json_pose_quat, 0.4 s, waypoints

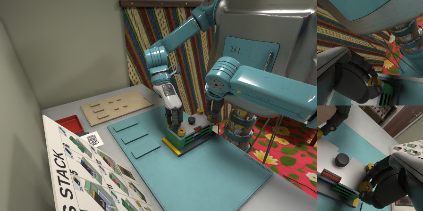R 454 -26 98, 0 -1 -100, 22 98 -1, 17, tips 15 32 124, 24 65 125, 5 64 125. L 312 29 98, 1 0 -100, 70 72 1, 17, tips 18 -31 124, 24 -62 124, 5 -63 124. Base. Camera 752 322 443, -49 -70 -52, -82 57 0
{"right": {"position": [0.454, -0.026, 0.098], "rotation": [0.002, 0.110, 0.994, -0.005], "gripper": 0.017, "thumb": [0.015, 0.032, 0.124], "index": [0.024, 0.065, 0.125], "middle": [0.005, 0.064, 0.125]}, "left": {"position": [0.312, 0.029, 0.098], "rotation": [0.004, 0.376, 0.927, 0.004], "gripper": 0.017, "thumb": [0.018, -0.031, 0.124], "index": [0.024, -0.062, 0.124], "middle": [0.005, -0.063, 0.124]}, "base": [0.000, 0.000, 0.000]}

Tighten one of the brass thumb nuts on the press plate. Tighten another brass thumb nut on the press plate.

{"right": {"position": [0.454, -0.025, 0.098], "rotation": [0.000, 0.185, 0.983, -0.002], "gripper": 0.022, "thumb": [0.015, 0.030, 0.123], "index": [0.024, 0.069, 0.125], "middle": [0.005, 0.067, 0.124]}, "left": {"position": [0.313, 0.027, 0.099], "rotation": [0.003, 0.449, 0.894, 0.002], "gripper": 0.021, "thumb": [0.018, -0.029, 0.124], "index": [0.024, -0.064, 0.125], "middle": [0.005, -0.066, 0.124]}}
